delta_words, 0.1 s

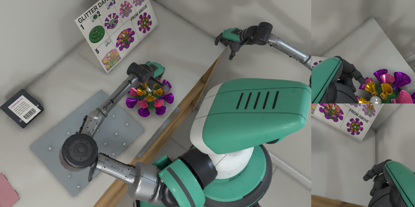R 362 905 714, 1 100 0, -59 1 81, 52, tips 15 1 125, 15 92 126, 6 43 74, -10 40 66, -22 39 59. L 73 961 572, 1 100 1, -55 1 -84, 24, tips 16 -20 124, 15 -75 126, 7 -44 73, -10 -40 64, -22 -40 57. Camera 1938, 7 89 44, 100 -8 0

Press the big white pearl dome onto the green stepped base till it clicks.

R right 0t501500499i500500500m500500500r500500501l500500500 L right 2 up 4 near 2 tipaway 0 open 1t499501500i500500500m500500501r500500501l500500502
